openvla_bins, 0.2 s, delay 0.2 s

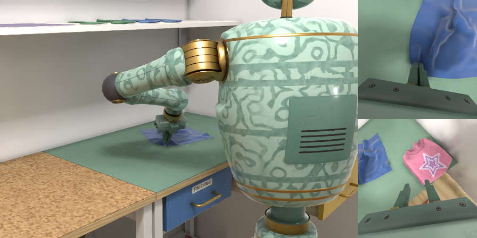R 328 -77 1699, -19 73 66, 92 -9 37, 38. L -51 83 1686, -20 74 64, 91 -10 40, 2. Base. Camera 1312, 0 -97 -24

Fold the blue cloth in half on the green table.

128 128 128 128 128 128 89 139 125 143 127 137 130 9 122 124 136
